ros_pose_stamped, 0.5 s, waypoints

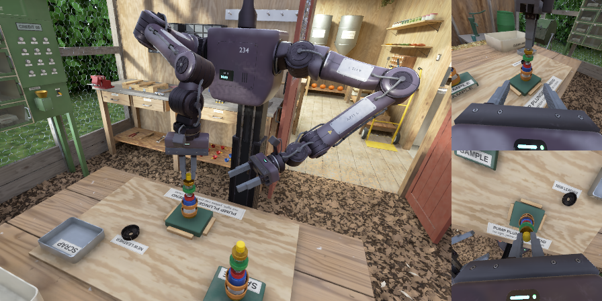R 513 56 188, -1 0 -100, 50 -87 0, 15. L 409 160 145, 67 -66 -33, -70 -71 1, 70. Base. Camera 949 387 540, -80 -40 -45, -47 88 5
right_pose: {position: {x: 0.5131, y: 0.0563, z: 0.1883}, orientation: {x: 0.966, y: 0.258, z: -0.003, w: 0.001}}
right_gripper: {position: 0.0153}
left_pose: {position: {x: 0.4093, y: 0.1605, z: 0.1445}, orientation: {x: 0.757, y: -0.307, z: 0.533, w: 0.221}}
left_gripper: {position: 0.0699}
base: {forward: 0.0000, left: 0.0000, turn_left: 0.000}

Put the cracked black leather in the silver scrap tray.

right_pose: {position: {x: 0.5151, y: 0.0563, z: 0.1905}, orientation: {x: 0.967, y: 0.253, z: -0.002, w: 0.001}}
right_gripper: {position: 0.0403}
left_pose: {position: {x: 0.4096, y: 0.1597, z: 0.1443}, orientation: {x: 0.757, y: -0.309, z: 0.532, w: 0.219}}
base: {forward: 0.0000, left: -0.0005, turn_left: 0.000}
